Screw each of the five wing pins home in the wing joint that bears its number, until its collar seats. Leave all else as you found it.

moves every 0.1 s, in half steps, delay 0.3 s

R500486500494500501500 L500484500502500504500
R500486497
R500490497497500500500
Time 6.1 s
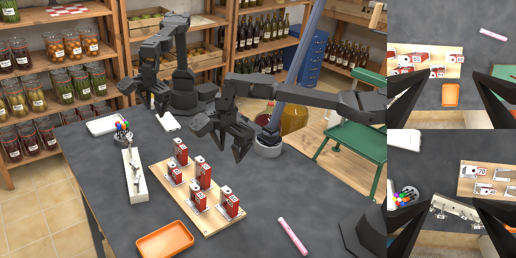C534 R467633477500600501559501419066 L522631420502600500559499419066

hold
hold
R500490497
L498486499
L497490500500498503500
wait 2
R492494477491500506486 L517484490501500506500
R482500456485502514500 L539478479501500508500
R473510427477502523500 L572476463503502509500
R466516408473502528500 L600470448504500512500
R463520396468500532500 L617478437505500511500
R461522392467500533500 L625486436
R458520388466502535500 L627490437
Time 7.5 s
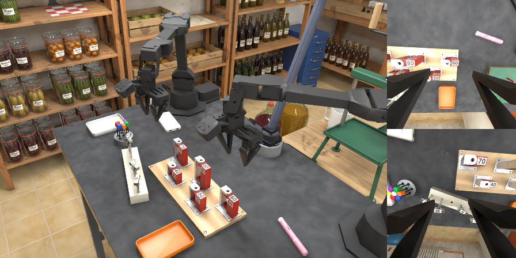C534 R465635472495600497558501419052 L527632418502600500558499419066

R458520388466502535500 L628494438501498508500
R462518390469500534500 L630496439
R464516397470500533500 L630496439503500507500
R471512416476500524500 L626498439
R479508439481498516500 L615498444
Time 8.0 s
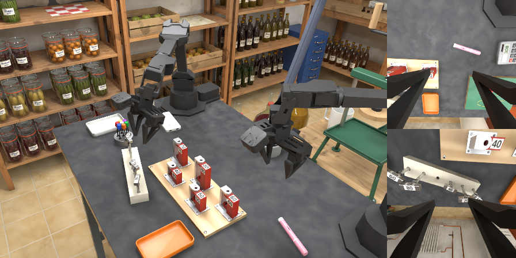C534 R456643451472593478557498418052 L554631405499600501558502419066

R489498463488498511500 L591498456502498504500
L565498470
L539498483
L520496492500500503500
hold
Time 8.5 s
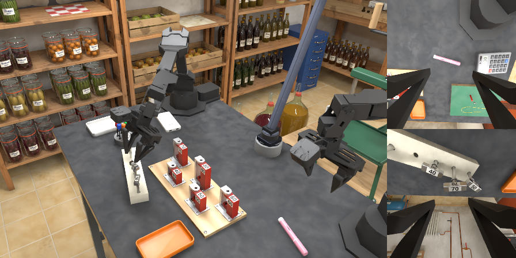C534 R451649439460586469557497418052 L576631394497600502558504419066

hold
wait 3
R505490493493498500500
R509500494491496499500
R511514495490496500500
R511518495491496503500
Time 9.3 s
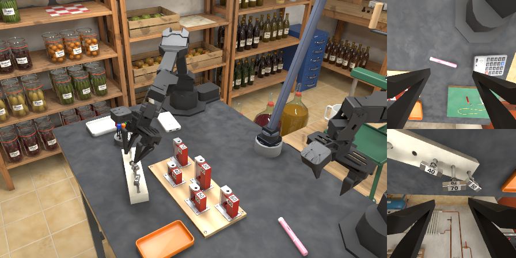C534 R451649438459586469557497418052 L579632392496600502559504419066

R507510493488496506500
R506504492489496509500
R505494493
hold
hold
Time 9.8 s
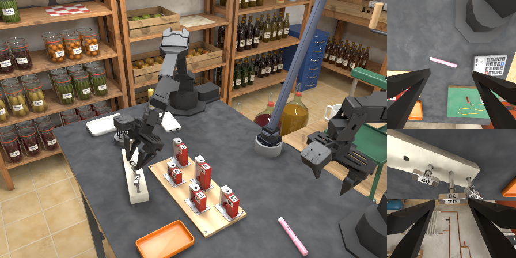C534 R453656438459585465558495419052 L579632392496600502559504419066

hold
R501476496494500501480
hold
hold
hold
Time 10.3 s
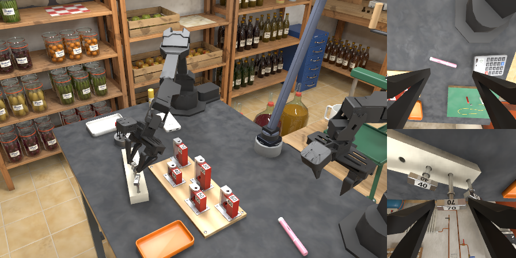C534 R453658438458583464559495419052 L579632392496600502559504419066

hold
hold
hold
R501474496494498501490
hold
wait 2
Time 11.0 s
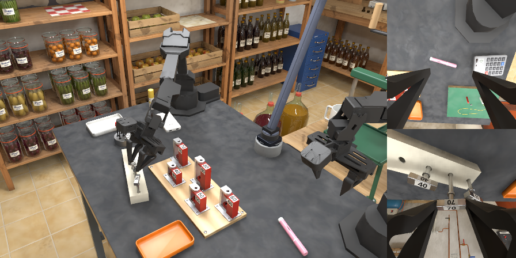C534 R453658438458583464559495419039 L579632392496600502559504419066

hold
R500454493492500501500
R501432491489498502500
R501414491
R501400491
R500390493
R503392495
R515400510490492500500
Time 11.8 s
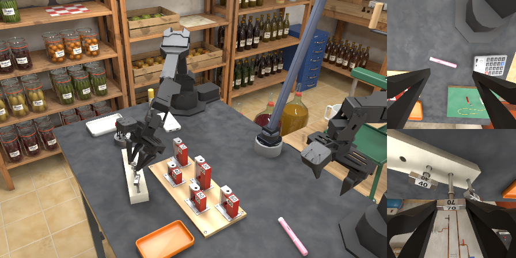C534 R453657438458583464560496420039 L579632392496600502559504419066

R532408527492484501500
R553412547492472501500
R570420561492464501500
R580424568492458501500
R582428572490458500500
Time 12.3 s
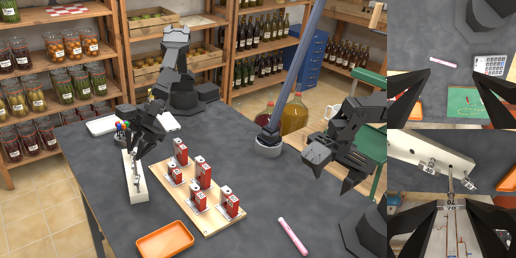C534 R454646439459583463562496422039 L579632392496600502559504419066

R581432576490456500500
R581434576490456500500
R581436576492456501500
R579438575492458501500
R575442571493460500500
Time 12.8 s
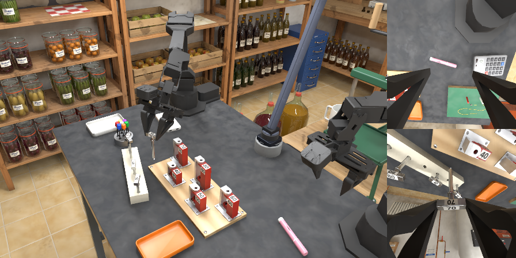C534 R467639451468583455579496439039 L579632392496600502559504419066

R568450564493464500500
R550466547493474500500
R533482530
hold
hold
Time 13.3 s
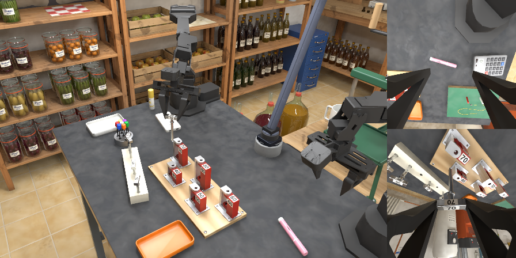C534 R483631467484583447594497467039 L579632392496600502559504419066

hold
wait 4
R502486501494500498500
R502494501495500497500
R502498501495502497500
R500498503495502497500
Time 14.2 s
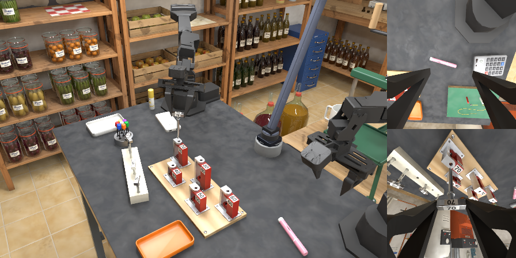C534 R487632470487583446596497473039 L579632392497600502559504419066

hold
hold
hold
hold
R497486498
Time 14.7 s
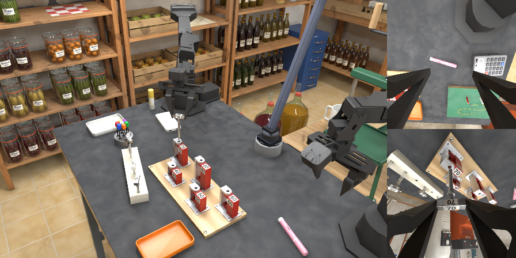C534 R487634471488583446596496472039 L579632392497600502559504419066

R494486498494500501500
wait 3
R498492499494500501500
R497498500
R497504500493500500500
R498504499
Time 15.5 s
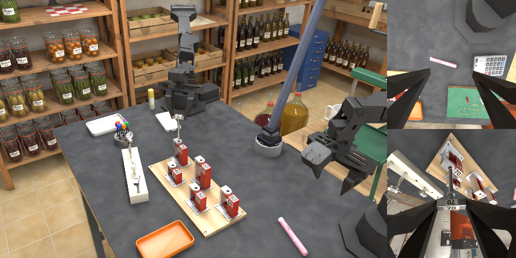C534 R487635471488583446596496472039 L579632392497600502559504419066

R498498499
hold
R498490499
hold
R498490499
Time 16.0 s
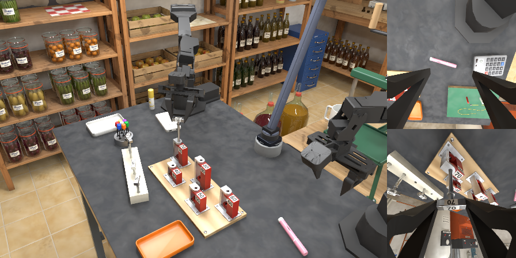C534 R487638471488583445596496473039 L579632392497600502559504419066

R498504496
R498520496498500499500
R499536494
R499546494
R499548494
R501546496
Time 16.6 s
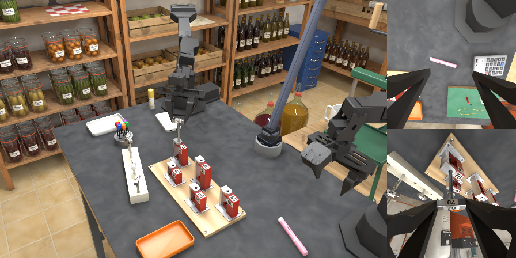C534 R487639471488583445596495473039 L579632392497600502559504419066

R501538496
R501530496497500500500
R501522496
R501518496
hold
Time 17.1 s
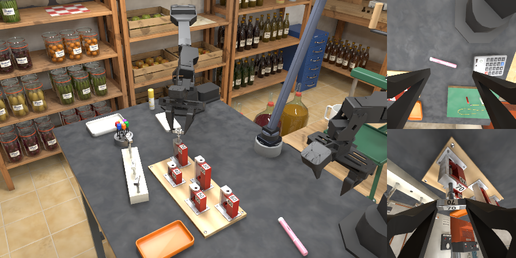C534 R487650471488583446596495472039 L579632392497600502559504419066

hold
R499494494509500497513
R499488492522500493500
R499484492532502493500
R499480492534502490500
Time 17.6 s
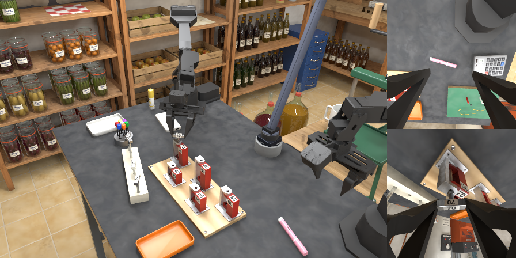C534 R487653471488583445596495472039 L579632392497600502559504419066

R499486494536502491500
R501488496537502489500
R500490497537502489500
R500488497537502489500
R500488497537500492500
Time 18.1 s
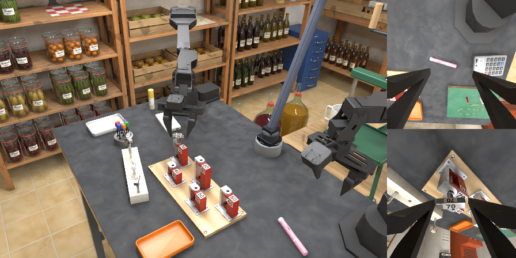C534 R487653471492593464596497472052 L579632392497600502559504419066

R500488500537502492500
R502488518536500491500
R500486539533502491500
R490486546527500492500
R478486538518502495500
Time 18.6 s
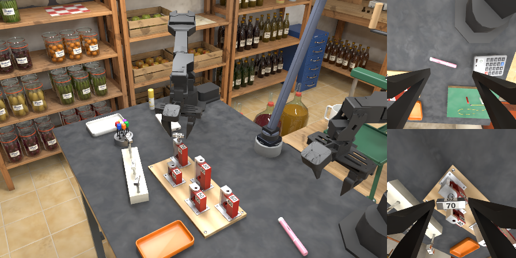C534 R487654472498600491596500471052 L579632392497600502559504419066

R473484501500500500500
R472480463481502503500
R464478436465500508500
R452478425459500510500
R434482434462502510500
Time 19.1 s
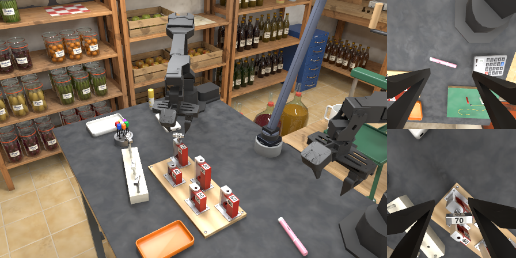C534 R485653479502599510596501471052 L579632392497600502559504419066

R422486451470504508500
R439488465477506506500
R459490479
R484488506500506500500
R510486534518500495500
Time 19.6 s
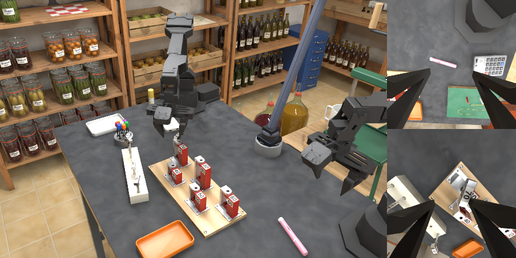C534 R480653469498600491596499474053 L579632392497600502559504419066

R531492561530500492500
R549496570536500491500
R577498564534496490500
R592498550527492489500
R583496536518490491500
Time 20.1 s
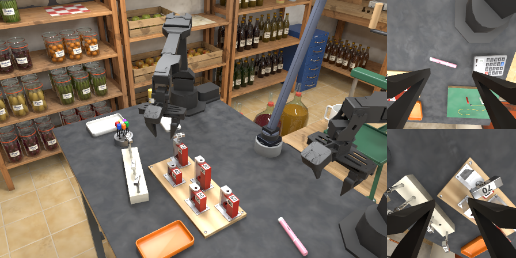C534 R474653470497600492595500469052 L579632392497600502559504419066

R552494519509490494500
R521490488491492499500
R495482451472496505500
R471480426460500509500
R446478416453504511500
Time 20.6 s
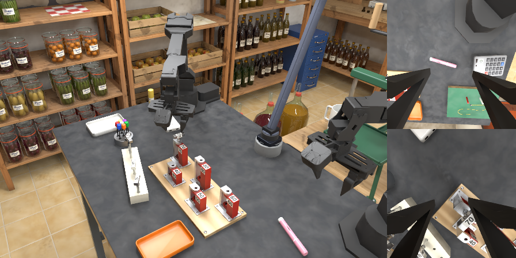C534 R483654481502599513595502469052 L579632392497600502559504419066

R419480431459506510500
R411484450467508509500
R436486465475508507500
R459486479
R488484506502504501500
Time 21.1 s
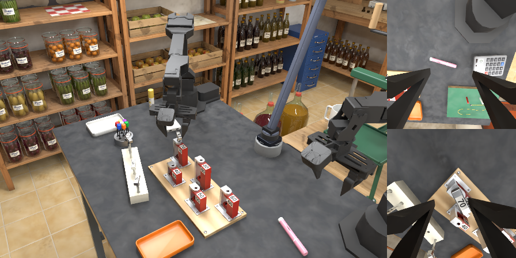C534 R482654471499600495596499474053 L579632392497600502559504419066

R514482532518500495500
R533486557530500492500
R555492568537496489500
R580496560531494490500
R589496547526494491500
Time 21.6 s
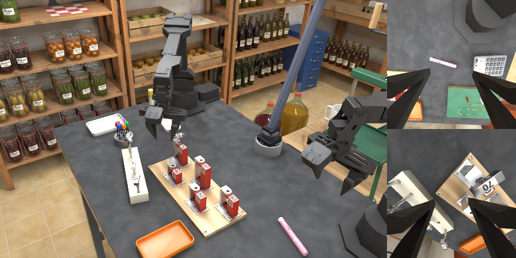C534 R474653469497599490595500469052 L579632392497600502559504419066

R565496536517494493500
R544494524
R525488486491490499500
R498480450472496505500
R472478425460500509500
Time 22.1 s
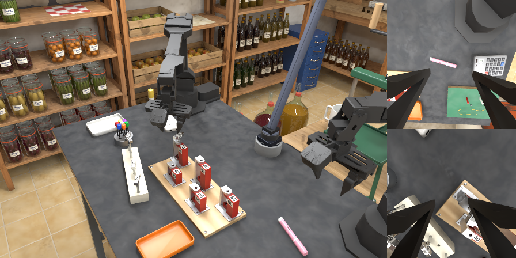C534 R481654480501599511594502467052 L579632392497600502559504419066

R449476416453502511500
R422480431459504510500
R413484449467506509500
R436486465475508507500
R460486480
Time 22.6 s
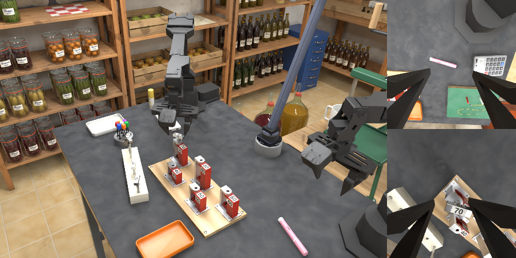C534 R484654474500600500596500473053 L579632392497600502559504419066

R487484505500504500500
R512482532516500494500
R530486558530500492500
R554492569537498489500
R581492562531494490500
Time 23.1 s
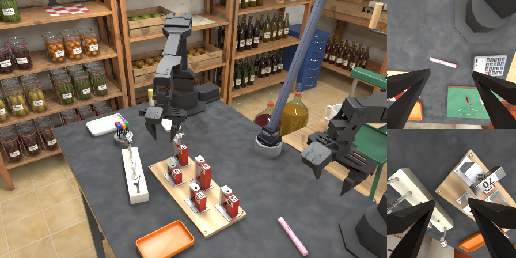C534 R474654467496599486595500470052 L579632392497600502559504419066

R590494546524492490500
R568492535517492493500
R547492523
R526486487491490499500
R497480449472496505500
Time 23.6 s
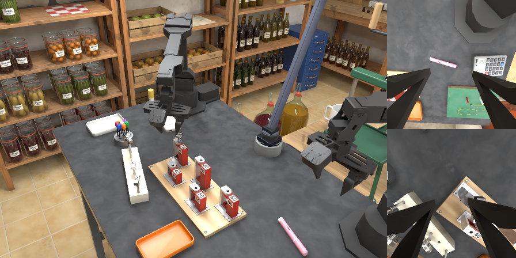C534 R478654478500600506594502467051 L579632392497600502559504419066

R469476425459500510500
R446474416453504511500
R418478428459506510500
R411482450467506509500
R437484464475506507500
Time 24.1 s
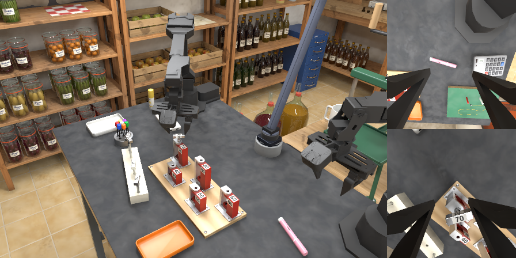C534 R485655478502600508596500473053 L579632392497600502559504419066

R460486477
R487484505500504500500
R512484532516502494500
R532488559530500492500
R551494570537498489500
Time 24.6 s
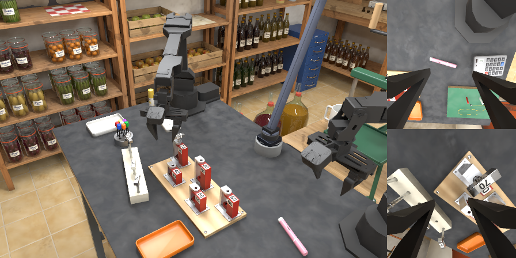C534 R474654467496599486596499471052 L579632392497600502559504419066

R580496563534494490500
R596496547526492491500
R582494533517490493500
R549494524512492494500
hold
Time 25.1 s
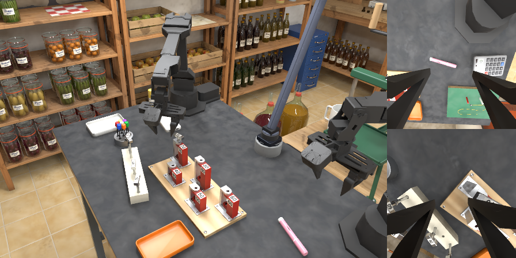C534 R474654476499600502594502467051 L579632392497600502559504419066

R508492510
hold
hold
hold
R494490474483498503500
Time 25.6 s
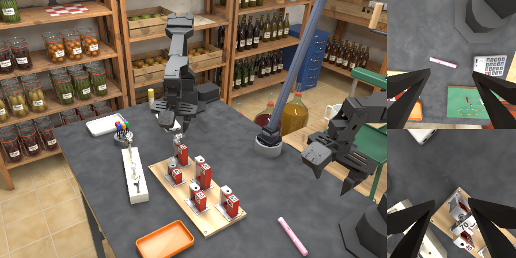C534 R485655482503599514596502471052 L579632392497600502559504419066

R487488445468494507500
R469486425456492511500
R449484419452494510500
R423482432457498509500
R416482449467500506500
R442480464475500504500
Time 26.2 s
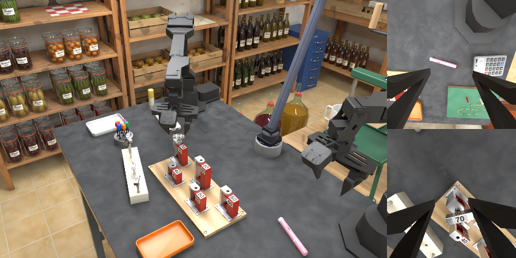C534 R485655477501600504597500475053 L579632392497600502559504419066

R464480475481500503500
R487478501497496500500
R508478530513492499500
R527480555528492498500
R551484567534490497500
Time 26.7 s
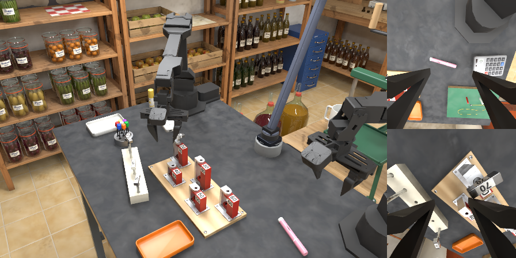C534 R476655467498599485598499478052 L580632392497600502559504419066

R575486557529486496500
R585486542522484496500
R560488532514484498500
R550488523509476497500
R541486504501468498500
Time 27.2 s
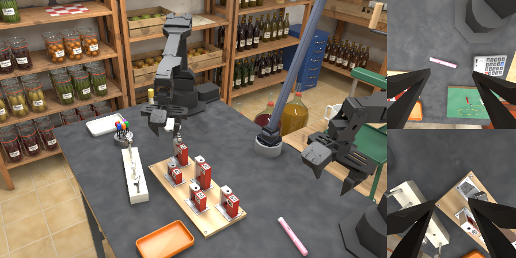C534 R477655476499600502598502480051 L580632392497600502559504419066

R522478486490464500500
R511476474484460501500
R512474465480456501500
R515474461478456500500
R515474461478456497500
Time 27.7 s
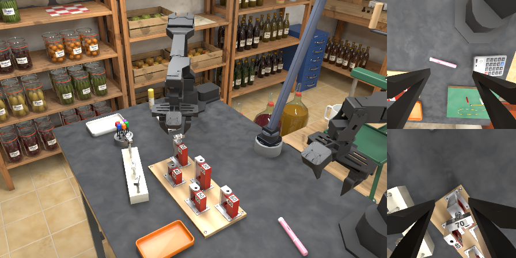C534 R484655480499600509600502494052 L580632392497600502559504419066

R512478465479458495500
R511482471481460496500
R508482479485472497500
hold
hold
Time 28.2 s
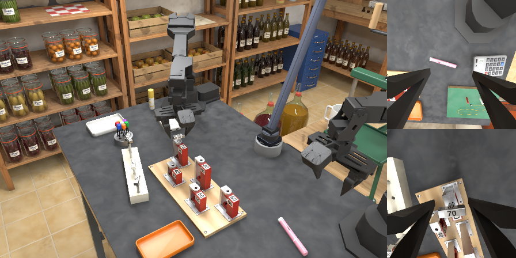C534 R487655475499600501597501525052 L580632392497600502559504419066

R501482496494498498483
R501482496
hold
hold
R501482496493502500500
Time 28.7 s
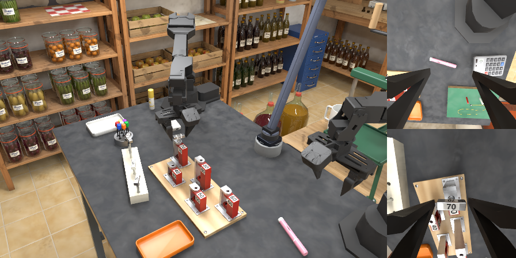C534 R487655472500600497593501537049 L580632392497600502559504419066

R501484496493514500492
R501484496494528498500
R500484497496536499500
R498484496494540501504
R500484497494540501500
